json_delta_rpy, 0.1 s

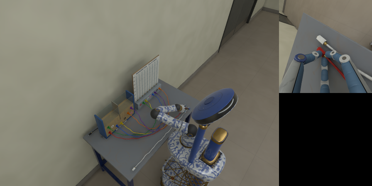R 326 -361 14, -1 -68 -74, 1 74 -68, 10, tips 0 -19 147, 10 2 146, -10 2 146. Base. Camera -269 986 1768, 47 -50 -72, -75 -66 -3

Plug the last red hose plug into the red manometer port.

{"arm": {"grip": 0.00}}
